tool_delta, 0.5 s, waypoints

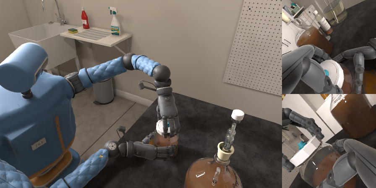R 81 647 568, 71 18 68, 69 -1 -72, 96, tips 16 -5 124, 30 111 118, 6 110 122, -18 108 120. L 86 567 574, 1 100 -1, -24 1 97, 78, tips 20 0 124, 28 -92 126, 6 -97 125, -17 -93 121. Camera 722, -1 57 82, 100 2 0

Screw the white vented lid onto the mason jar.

R501498504503500500487t500533503i508488505m498481504r493486503 L502501508498500518485t492465498i500515500m500512500r500507499
